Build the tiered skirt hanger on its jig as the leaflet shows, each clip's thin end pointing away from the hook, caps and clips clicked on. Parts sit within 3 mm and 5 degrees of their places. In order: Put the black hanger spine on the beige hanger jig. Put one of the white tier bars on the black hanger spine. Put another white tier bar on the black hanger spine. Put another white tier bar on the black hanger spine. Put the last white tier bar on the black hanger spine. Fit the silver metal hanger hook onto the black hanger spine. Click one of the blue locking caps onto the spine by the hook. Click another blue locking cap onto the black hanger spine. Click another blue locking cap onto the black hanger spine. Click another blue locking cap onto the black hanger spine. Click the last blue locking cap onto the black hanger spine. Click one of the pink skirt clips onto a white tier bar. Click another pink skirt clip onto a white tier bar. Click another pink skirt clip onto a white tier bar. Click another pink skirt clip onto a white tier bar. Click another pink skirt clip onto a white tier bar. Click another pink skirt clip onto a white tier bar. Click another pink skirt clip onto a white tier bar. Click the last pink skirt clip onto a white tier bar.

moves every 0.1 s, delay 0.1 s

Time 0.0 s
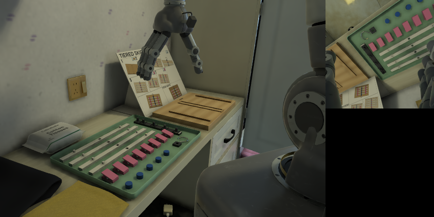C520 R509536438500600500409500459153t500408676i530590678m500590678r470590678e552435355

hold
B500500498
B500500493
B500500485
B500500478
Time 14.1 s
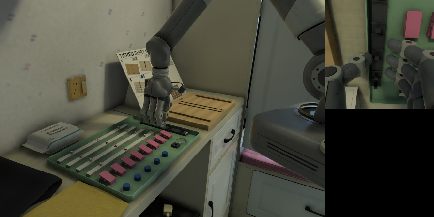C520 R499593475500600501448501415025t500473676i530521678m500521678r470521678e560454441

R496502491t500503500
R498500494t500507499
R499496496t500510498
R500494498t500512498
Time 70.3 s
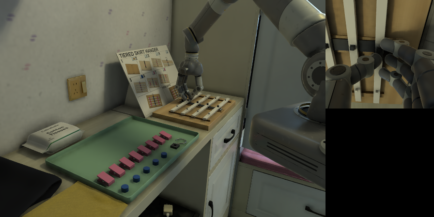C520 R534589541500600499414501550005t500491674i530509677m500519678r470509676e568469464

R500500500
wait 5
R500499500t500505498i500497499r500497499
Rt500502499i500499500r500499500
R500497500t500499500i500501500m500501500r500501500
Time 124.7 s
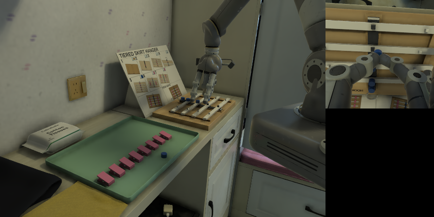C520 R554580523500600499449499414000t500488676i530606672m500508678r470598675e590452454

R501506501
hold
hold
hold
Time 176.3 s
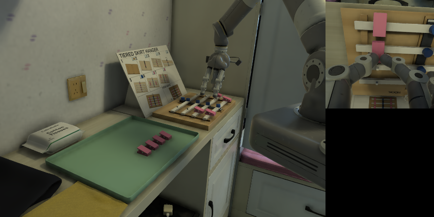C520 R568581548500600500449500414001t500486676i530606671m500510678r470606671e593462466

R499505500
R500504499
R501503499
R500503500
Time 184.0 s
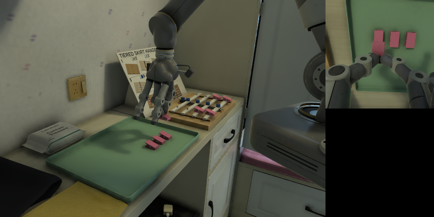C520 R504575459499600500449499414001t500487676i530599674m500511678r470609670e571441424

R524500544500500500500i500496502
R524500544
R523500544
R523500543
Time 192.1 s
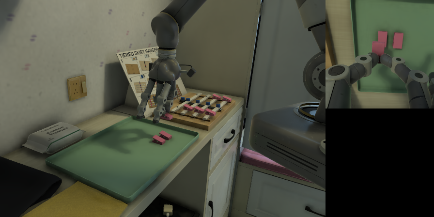C520 R506575461499600500450499414001t500486676i530606670m500510678r470607670e572441425

R525500547i500492504r500492504
R526500547r500494503
R526500546r500496502
R526500546i500497501r500496502
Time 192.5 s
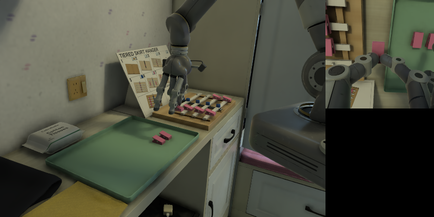C520 R519575484500600499450499414001t500486676i530597675m500510678r470598675e576443434

R525500547
R525500546e503508517
R526500546
R525500546i500499500m500489495r500499500
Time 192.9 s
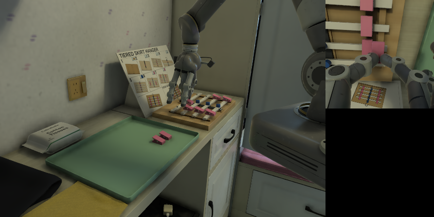C520 R529575503500600499450499414001t500486676i530595676m500510678r470595676e578445441

R526500547t500507497m500490496
R526500547m500489495
R525500546m500490496
R525500546m500489495
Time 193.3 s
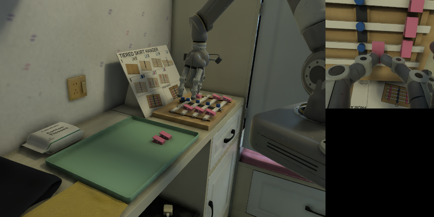C520 R542575526500600499450499414001t500486676i530594676m500510678r470594676e582453453

R526501546t500505498i500502500m500493497r500502499
R526502546t500504498i500505498m500494497r500505498
R525504544t500505498i500508497m500493497r500507497
R520508536m500492497r500506497
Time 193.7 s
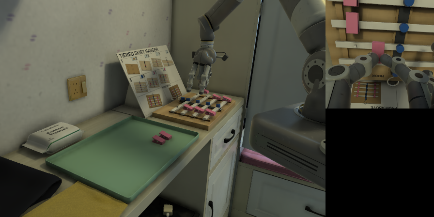C520 R552575544500600499450499414001t500486676i530597675m500510678r470597675e585460462

R514511526t500506497i500502499m500491496r500502499
R507511514t500507497i500497501m500490496r500498501
R503510505m500491496r500496502
R500506500t500505498i500497501m500492497
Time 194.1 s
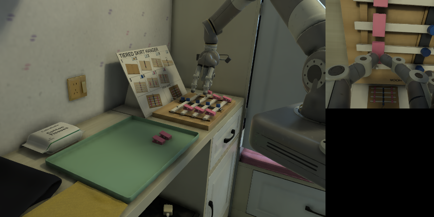C520 R557580554500600499450499414001t500486676i530599674m500510678r470599674e587469471

Rt500504499i500502499m500494498r500501499
Ri500505497r500505497
Ri500507497r500507496
R500500500t500504498i500506497r500506497
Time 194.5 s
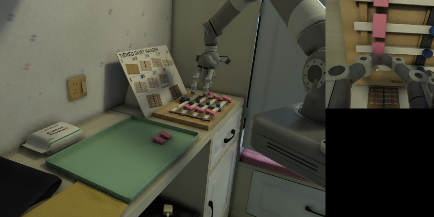C520 R557581554500600500450500414001t500486676i530602672m500510679r470602673e587469470

R500502500
R500503500500501499500i500502499r500503499
R499504500
R499504500
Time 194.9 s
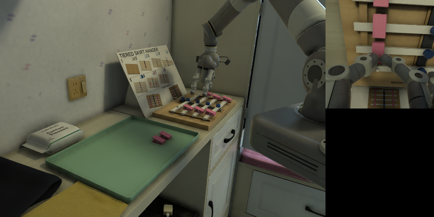C520 R557582554501600500449500414001t500486676i530606671m500511679r470606670e586469471

R501503500
R501503500
hold
hold
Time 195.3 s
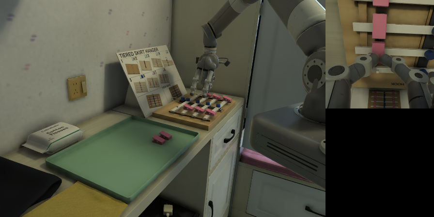C520 R557583554501600500449500414001t500486676i530607670m500511679r470607670e586470471

hold
R500503500
R500506500
R500508500
R500510500t500505498m500492497
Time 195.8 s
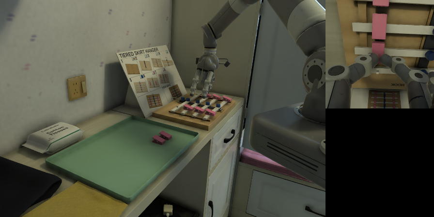C520 R557584554501600500449500414001t500486676i530607670m500511678r470607670e586470471

Rt500506498i500497501m500491496r500498501
Ri500495502m500490496r500497502
Rt500507497i500494503m500489495r500495503
Rt500508497i500493504m500487495r500495503
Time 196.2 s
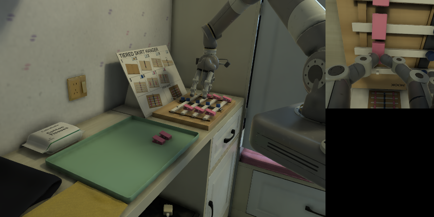C520 R557584554500600500449501414001t500486676i530602672m500511678r470604672e586470472

hold
R500504499t500504498i500503498m500492496r500504497
R500499499t500496500i500516490m500503499r500514491
R500497500t500491500i500521487m500510500r500520486
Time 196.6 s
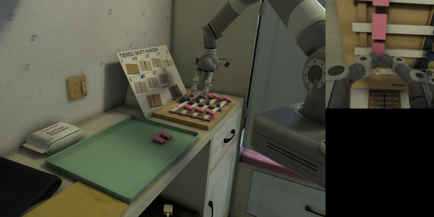C520 R557584554501600500449500414001t500486676i530600674m500511678r470603672e586470471

R499494499t500490500i500520487m500512500
R497489494i500514490m500509501r500512491
R493486486
R485488473
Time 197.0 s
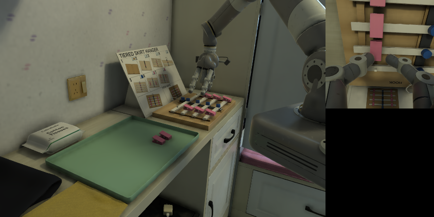C520 R556581552501600500449500414021t500477676i530623658m500521678r470623658e586468470

R478494461
R475498456i500502498
R476499456
R476499456
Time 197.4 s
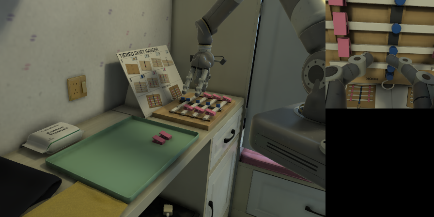C520 R545578533501600500449501414022t500476676i530623659m500521678r470624658e583456458

R476499455
R476500455i500503497
R476500456
R475500456e489488477
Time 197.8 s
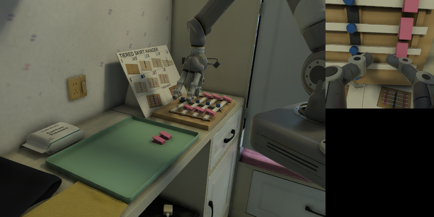C520 R534578513501600501449501414022t500476676i530623659m500521678r470624658e580450448

R475500455
R475500455
R477500456
R476500456
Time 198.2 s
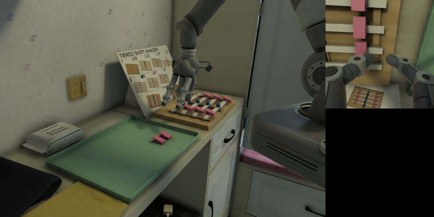C520 R525578495501600500449501414022t500476676i530622659m500521678r470624658e576446440

R475499455
R476499456500499500500
R476500456
R476501456
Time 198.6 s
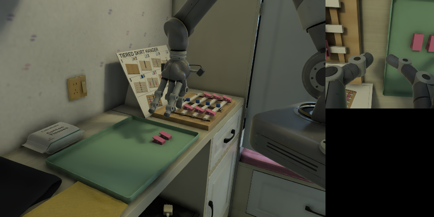C520 R513578473501600501449501414022t500476676i530622659m500521678r470624658e572443430

R476501456
R476502455
R477505457
R482510467
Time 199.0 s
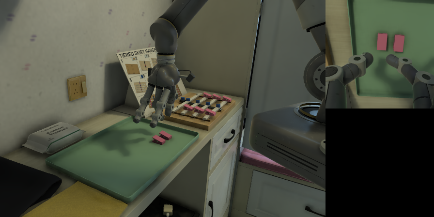C520 R502579453501600501449501414022t500476676i530622659m500521678r470624658e567442424

R488513478
R494512489
R498510496
R500506499
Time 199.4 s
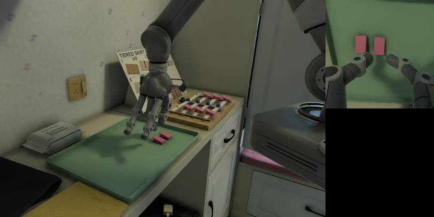C520 R498585446501600500449501414022t500476676i530622659m500522678r470624658e563444424

R500502500
hold
hold
R500510501500500501500t500504500i500502498m500495500
R500520500
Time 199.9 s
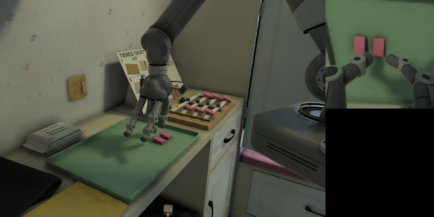C520 R498586446500600500449501414022t500476676i530622659m500521678r470624658e562445425

R500518500t500504500
R500510500500500501500t500504500i500503497m500495500
R501505500t500504500m500495500
Rt500504500
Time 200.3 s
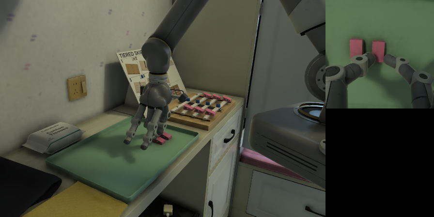C520 R498593446500600500449500414012t500481675i530621660m500516678r470624658e559447427

Rt500504500m500495500
Rt500504500m500495500
Rt500504500m500495500
R500500500t500504500m500495499
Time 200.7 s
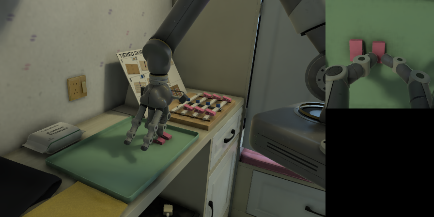C520 R498593446499600500449500414005t500484676i530621660m500512678r470624658e559447427

R500497500t500504501m500496500
R501493501t500502499i500503497m500496498r500501499
R501485501t500504498i500501499m500491496r500498501
R501477503t500507496i500496503m500487494r500494505
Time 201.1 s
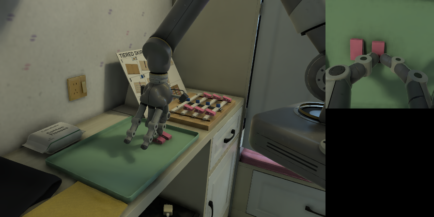C520 R498590447499600500449500414001t500486677i530620661m500510679r470623658e561446426

R504469513t500505497i500493505m500491496r500491507
R508466525t500504498i500494504m500493497r500494505
R511474537t500505498i500497502m500491496r500496503
R513486545t500506497i500501500m500490495r500498501
